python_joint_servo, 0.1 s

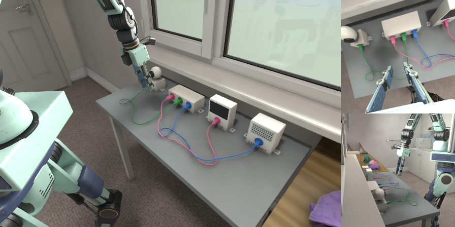R joints -59 35 1 114 -15 20 31, 295 425 164, 16 14 -98, 68 -74 1, 36. Torso joints 411. Base. Camera 423 -321 578, -3 79 -61, 100 0 -5
arm.servo_j([-1.037, 0.615, 0.021, 1.991, -0.254, 0.343, 0.539])
arm.gripper.move(0.036)
torso.move(0.411)
base.move(0.000, 0.000, 0.000)

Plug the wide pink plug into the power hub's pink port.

finish()
